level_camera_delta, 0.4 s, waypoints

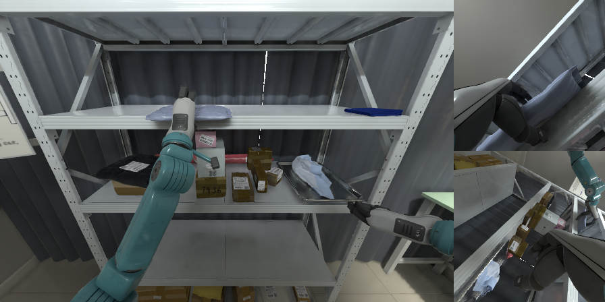R 399 311 347, 25 26 93, -97 0 26, 32, tips 15 14 125, 15 79 125, 7 43 74. L -102 52 461, -4 -1 100, -1 100 1, 67, tips 15 -5 125, 21 -87 126, 4 -87 125. Base. Head 0 22. Camera 424, 0 37 93, 100 0 0

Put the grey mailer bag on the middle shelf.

R500500500500500500501t500500500i500500500m500500500 L500500494500500500504t500501500i500498500m500498499
